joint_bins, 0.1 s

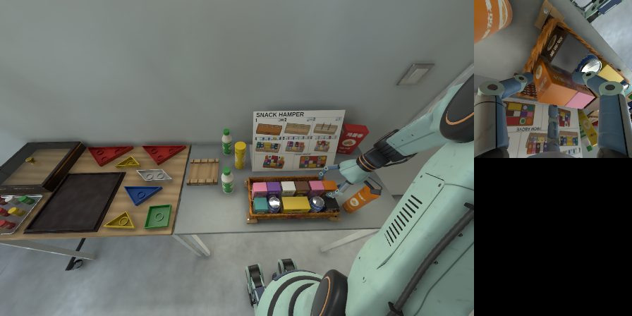R joints 44 21 115 27 52 -149, 309 -221 914, 4 32 -95, 8 94 32, 71, tips 0 -44 146, 38 22 147, -37 22 147. Torso joints 248. Base. Camera 49 200 1490, 62 -9 -78, -14 -99 0

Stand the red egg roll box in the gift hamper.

129 123 127 126 131 130 128 128 128 128 128 128 128 128 128 128 128 128 128 128
